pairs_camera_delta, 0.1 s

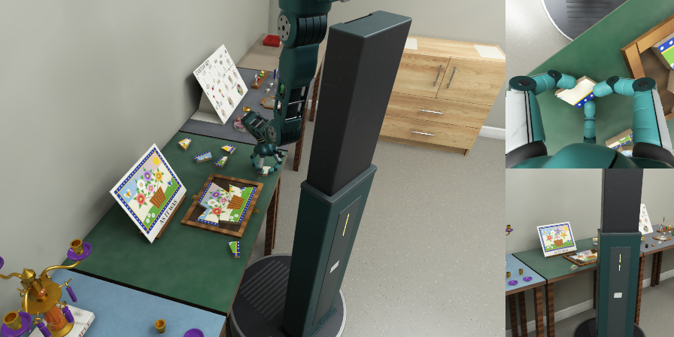R 43 18 1503, -8 89 45, -97 3 -23, 34, tips 0 -31 137, 13 7 131, -26 15 137. Base. Camera 952, 2 -79 -62

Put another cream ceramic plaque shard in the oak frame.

position x=+0 y=-15 z=-13 rotation rx=+0.0 ry=+0.4 rz=+0.3 grip=-15 thumb thumb_x=+0 thumb_y=+11 thumb_z=-6 index index_x=+0 index_y=+0 index_z=+0 middle middle_x=+14 middle_y=-8 middle_z=-8 | base forward=+0 left=+0 turn_left=+0.0
